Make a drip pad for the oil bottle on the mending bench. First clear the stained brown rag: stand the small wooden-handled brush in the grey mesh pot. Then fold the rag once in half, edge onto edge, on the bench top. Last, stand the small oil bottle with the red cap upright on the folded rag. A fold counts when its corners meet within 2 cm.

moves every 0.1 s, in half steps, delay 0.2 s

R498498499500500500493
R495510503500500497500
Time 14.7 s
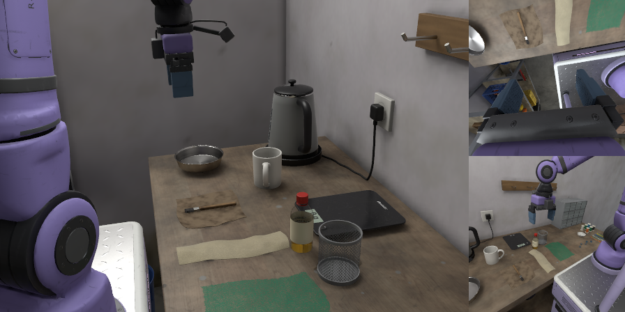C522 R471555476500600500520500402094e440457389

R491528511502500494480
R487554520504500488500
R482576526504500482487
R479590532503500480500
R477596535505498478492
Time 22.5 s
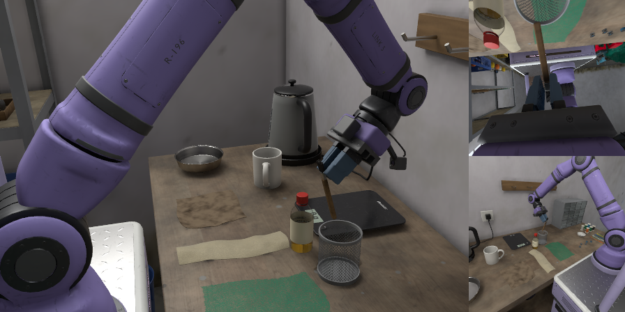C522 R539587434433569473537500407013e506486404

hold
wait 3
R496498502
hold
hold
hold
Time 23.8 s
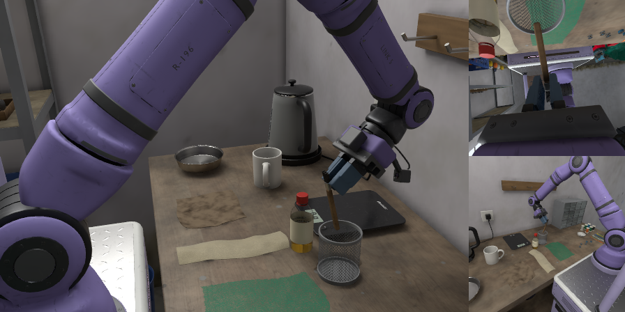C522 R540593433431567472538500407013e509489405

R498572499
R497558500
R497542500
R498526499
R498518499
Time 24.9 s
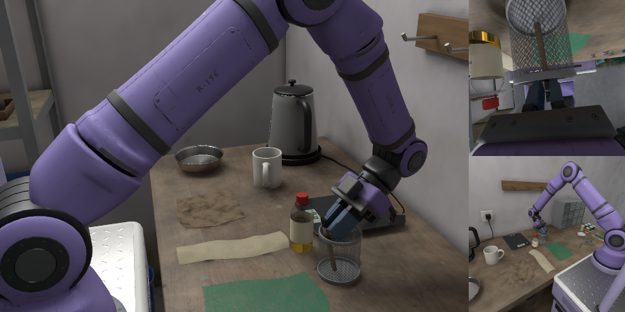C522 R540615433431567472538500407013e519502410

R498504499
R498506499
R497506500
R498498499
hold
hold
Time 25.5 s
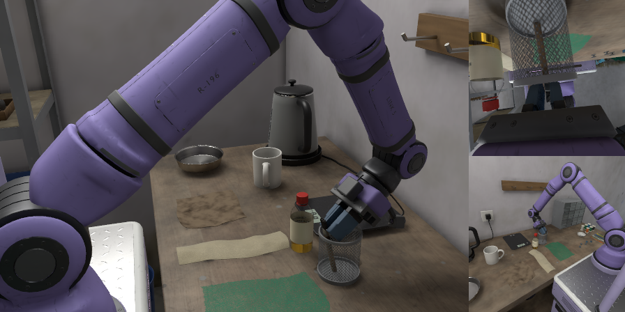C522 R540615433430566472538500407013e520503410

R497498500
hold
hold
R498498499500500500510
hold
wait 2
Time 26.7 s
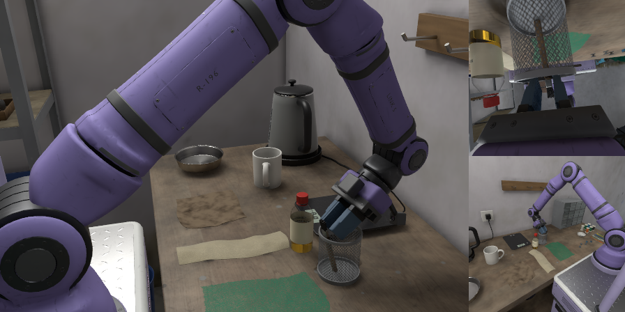C522 R541613433431567472538500407023e519502409

R470430528503502492500
R448450546504502488504
R436480564507502482500
R430500575506502479500
R425506581507502478500
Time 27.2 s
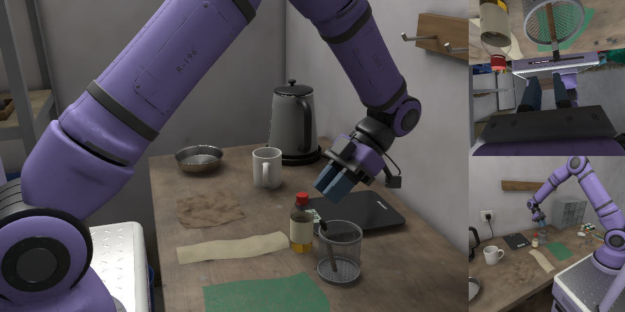C522 R536597439435571474537500407027e508490408

R428506578507504478505
R425506578507502478500
R425506578507502478500
R429506576509504479500
R428506578509504479504
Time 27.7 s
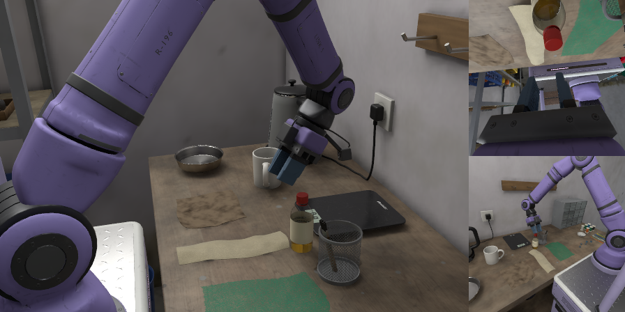C522 R517598460450584480535498406032e495483415

R428508578507502478500
R427512580507502478500
R429516576507502478500
R429520576507502478500
R430522575509502479500
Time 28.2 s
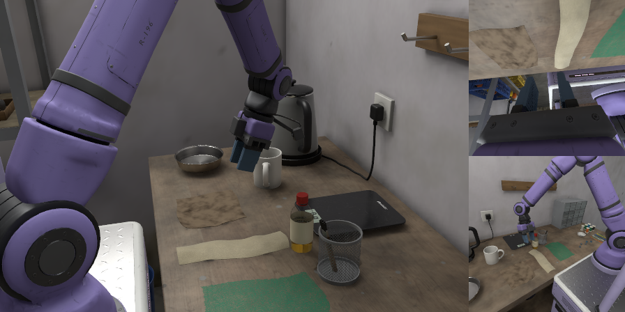C522 R499601482468594487532498405036e482480424

R430526575509504479503
R430530575509504479500
R433532572506502479500
R435532569506502479500
R446526559507502482500
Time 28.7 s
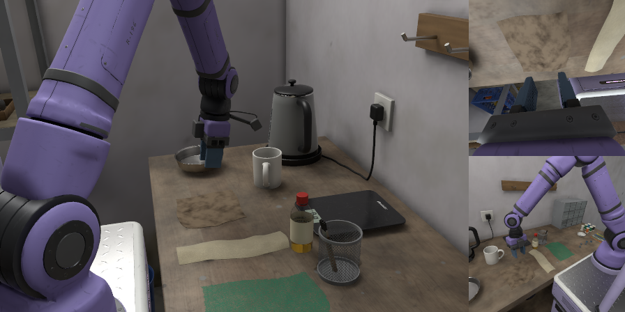C522 R480608503487599494529499404039e468482438

R459518542504502488500
R476508524503500492500
R489502507
hold
R500498497
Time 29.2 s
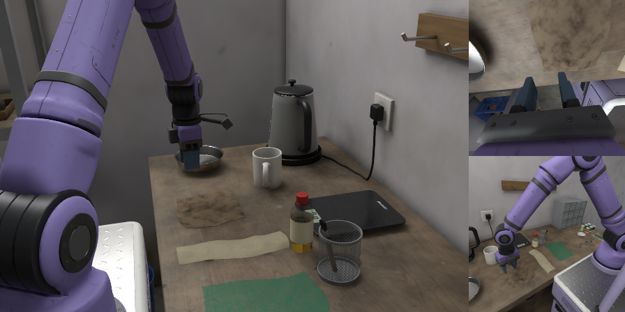C522 R468615517500600498527498404039e455488450

hold
R498498499
hold
R498498496
hold
R500496497
hold
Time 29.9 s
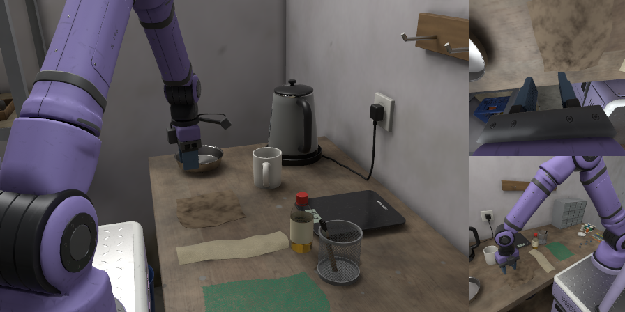C522 R468615517500600499528499404039e455488450

R498498499
R498500499
R504512501
R512528502
R522550505
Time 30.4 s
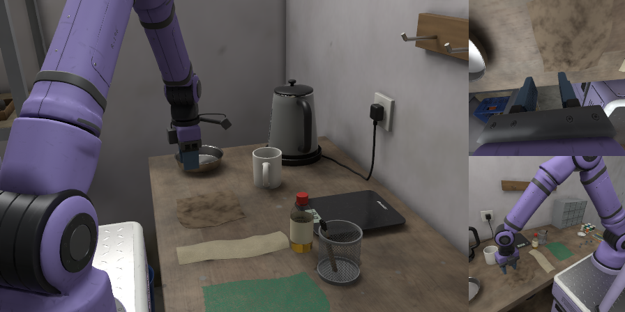C522 R468615517500600499528499404039e455488450

R529566508500502500500
R531572509
R525568507
R515554504
R504538501
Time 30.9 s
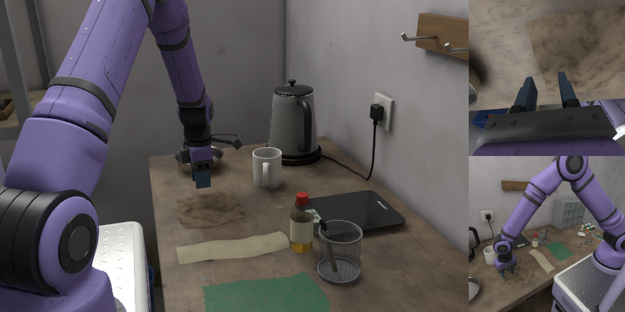C522 R475631519500600498527498404039e460497458

R500524500
R498516499
R498506499
hold
hold
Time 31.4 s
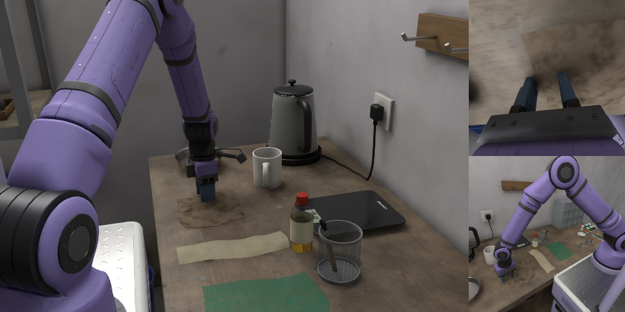C522 R477640520500600499527498404039e463505463

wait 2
R498500496502500501492
hold
R498500499501500498492
hold
R497502500502500501492
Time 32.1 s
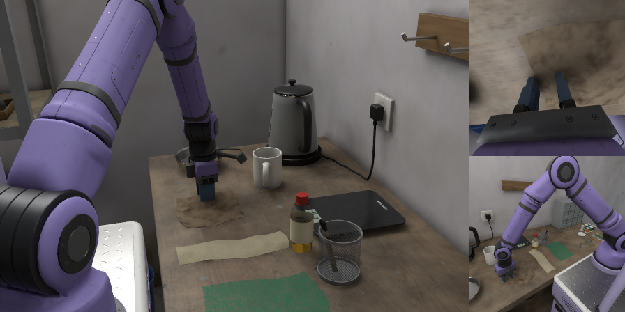C522 R477640520500600499527499404024e463504463

R498502499
R498502499500500500493
hold
R497502498500500500497
hold
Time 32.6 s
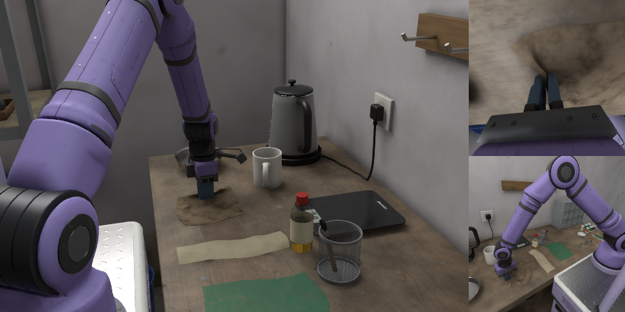C522 R477640520501600499527499404008e463504463

R497502498500500500497
hold
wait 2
R499482494506500502500
R500468490515500504500
R504456482521500506500
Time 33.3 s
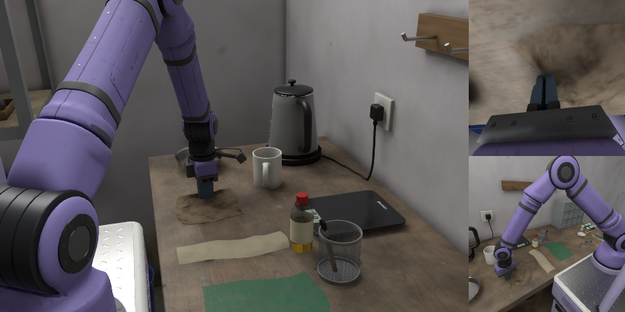C522 R477640520501600499527499404003e462504463

R503452477522500507500
R505456468527500508500
R508464458531500509500
R510478449531500509500
R511494447528500510500
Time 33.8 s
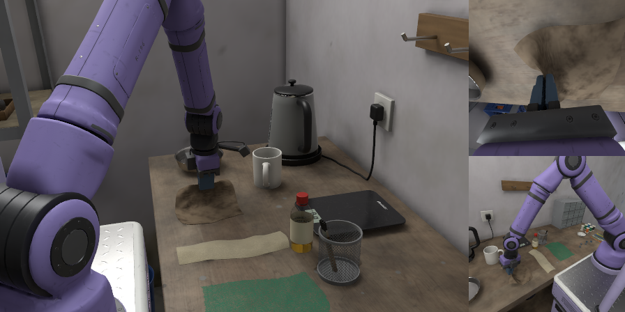C522 R478630515495598517526518405003e470494451

R510508449525500507500
R510518452522500507500
R506524461518500507500
R506526469515500504500
R502526478510500503500
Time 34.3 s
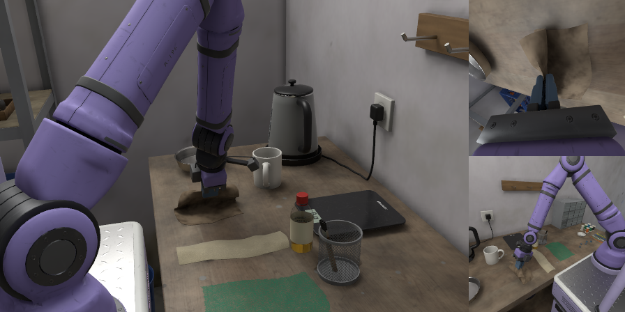C522 R481630502489591541524542413003e493493434

R502524484506500502500
R500514490504500501500
hold
hold
hold
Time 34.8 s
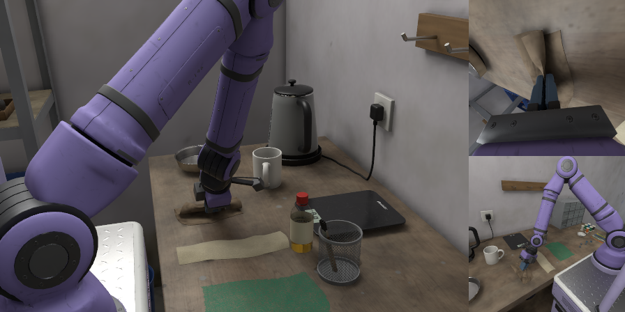C522 R482636497486586548523550417002e506500430

hold
hold
R499498502
hold
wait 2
R498498499500500500517
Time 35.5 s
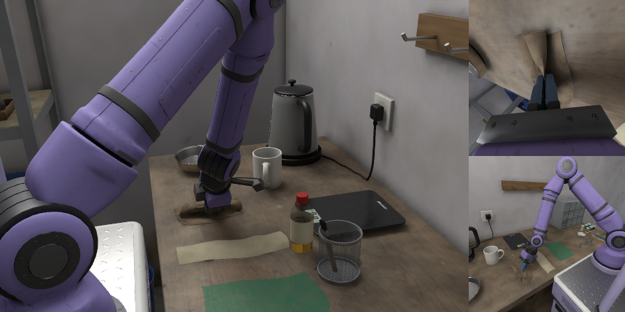C522 R482636497486586549523551417002e506500430

hold
hold
hold
R498500499496500499500
R497500498490500497500
R497498498482500493504
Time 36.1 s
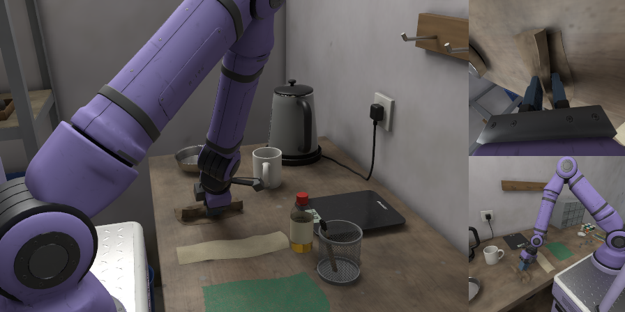C522 R482636497486586549523551417019e506500430

R499500494475500493500
R499500494469500491503
R501502493465500490500
R499502494463500489500
R501506493463500489500
